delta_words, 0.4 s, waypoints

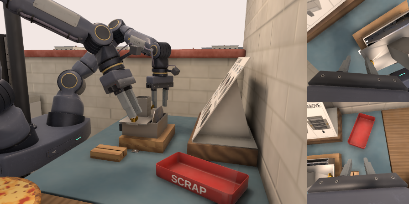R -52 149 612, 45 88 -13, -29 0 -96, 36. L 28 197 936, 0 100 0, -80 0 -61, 44. Camera 1154, 0 20 98, 100 -1 0

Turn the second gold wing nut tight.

R right 0 L left 16 near 25 tipaway 0 open 1
